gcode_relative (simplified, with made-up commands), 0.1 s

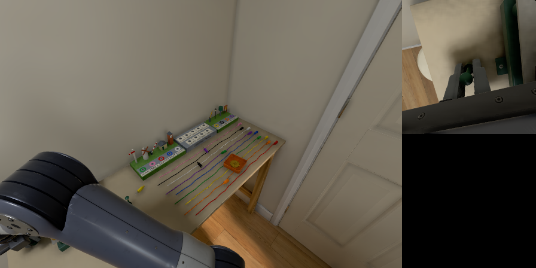R 547 346 800, 25 4 -97, 13 -99 0, 15. Base. Camera 6 98 1428, 59 -52 -62, -66 -75 0

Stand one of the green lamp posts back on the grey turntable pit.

G91 G1 X0.9 Y-0.5 Z14.5 A0.0 B0.0 C0.0 S0.0
